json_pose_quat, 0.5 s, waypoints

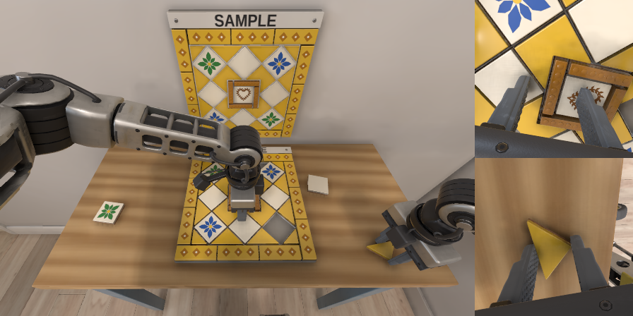R 259 -343 19, 0 0 -100, -99 -15 0, 36. L 367 -18 36, 0 0 -100, 100 -2 0, 51. Base. Head -1 49. Camera 118 -2 502, 66 -1 -75, -2 -100 0
{"right": {"position": [0.259, -0.343, 0.019], "rotation": [0.001, -0.758, 0.652, -0.002], "gripper": 0.036}, "left": {"position": [0.367, -0.018, 0.036], "rotation": [0.001, 0.714, 0.700, 0.001], "gripper": 0.051}, "base": [0.000, 0.000, 0.000], "head": [-0.022, 0.854]}

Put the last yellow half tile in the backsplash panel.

{"right": {"position": [0.260, -0.341, 0.029], "gripper": 0.026}, "left": {"position": [0.367, -0.016, 0.042], "gripper": 0.068}, "head": [-0.022, 0.852]}
